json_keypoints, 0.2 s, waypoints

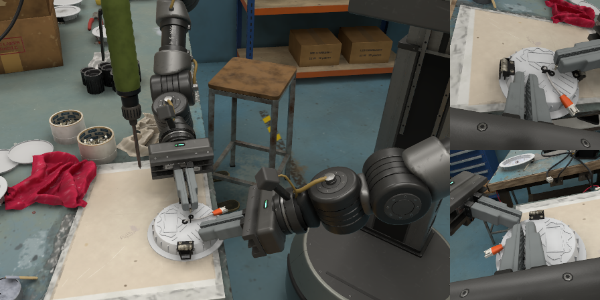R 668 -176 837, 63 75 -22, 77 -64 0, 4. L 690 -117 823, 45 -79 -41, -87 -50 -1, 4. Camera 1069 211 1327, -65 -50 -57, -61 79 0
{"right": {"points": [593.1, -265.5, 863.4, 659.1, -168.0, 837.3, 677.5, -183.5, 837.3]}, "left": {"points": [635.6, -22.2, 872.0, 679.4, -123.1, 822.4, 700.7, -111.0, 822.6]}}

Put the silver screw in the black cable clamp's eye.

{"right": {"points": [594.4, -267.2, 862.2, 660.7, -169.9, 836.1, 678.7, -185.0, 836.1]}, "left": {"points": [635.8, -22.2, 868.3, 677.9, -123.3, 817.4, 701.6, -109.8, 817.5]}}
